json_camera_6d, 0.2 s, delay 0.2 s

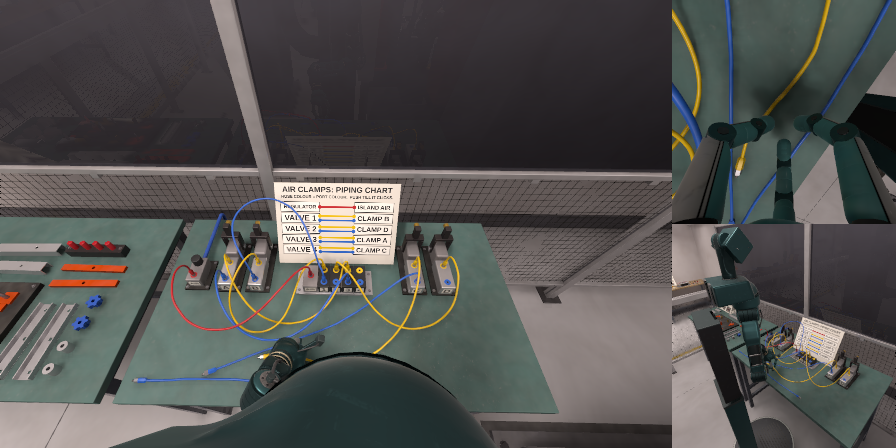R -100 387 735, 16 55 82, -5 84 -55, 27, tips 0 -22 153, 19 11 152, -18 11 153. Base. Head 13 51. Camera 868, 0 -63 -78
{"arm": {"position": [-0.100, 0.387, 0.735], "rotation": [0.987, -0.042, -0.158, -0.052, 0.835, -0.547], "gripper": 0.027, "thumb": [0.000, -0.022, 0.153], "index": [0.019, 0.011, 0.152], "middle": [-0.018, 0.011, 0.153]}, "base": [0.000, 0.000, 0.000], "head": [0.225, 0.889]}

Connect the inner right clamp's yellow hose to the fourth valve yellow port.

{"arm": {"position": [-0.145, 0.384, 0.761], "rotation": [0.998, 0.025, -0.063, -0.056, 0.823, -0.565], "gripper": 0.027, "thumb": [0.000, -0.022, 0.153], "index": [0.019, 0.011, 0.152], "middle": [-0.019, 0.011, 0.152]}, "base": [0.000, 0.000, 0.000], "head": [0.227, 0.889]}
